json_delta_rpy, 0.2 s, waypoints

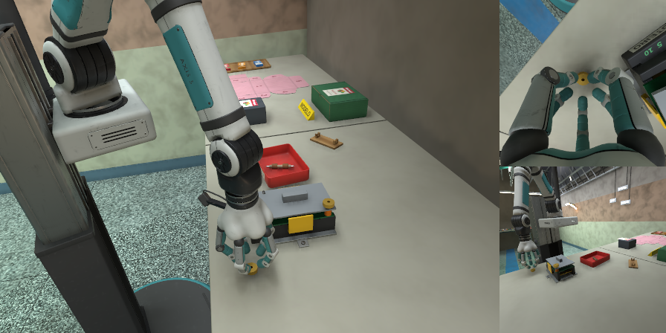R 243 -392 47, 0 0 -100, 91 -42 0, 35, tips 0 -25 147, 24 -7 146, 14 21 146, -15 21 146, -24 -8 146. Base. Camera 63 -825 555, 36 77 -52, 88 -47 -9

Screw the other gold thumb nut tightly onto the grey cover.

{"arm": {"position": {"x": 0.3, "y": 0.4, "z": -6.7}, "index": {"index_x": -0.1, "index_y": 0.4, "index_z": -0.6}, "middle": {"middle_x": 0.0, "middle_y": -0.1, "middle_z": 0.0}, "ring": {"ring_x": 0.1, "ring_y": 0.3, "ring_z": -0.1}, "little": {"little_x": -0.3, "little_y": -0.3, "little_z": -0.2}}, "base": {"forward": -0.2, "left": 0.0, "turn_left": 0.0}}
